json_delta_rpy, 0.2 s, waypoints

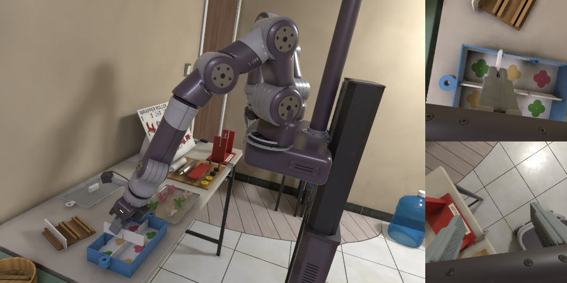R 207 -417 231, -16 -42 -89, -94 35 0, 94. L 386 404 83, 43 3 -90, 6 -100 -1, 2. Base. Camera -31 905 575, 31 -89 -32, -92 -37 13

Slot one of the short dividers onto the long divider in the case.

{"right": {"position": {"x": -0.3, "y": 0.0, "z": 0.2}}, "left": {"position": {"x": 0.2, "y": -0.9, "z": -0.7}, "grip": 0.00}}
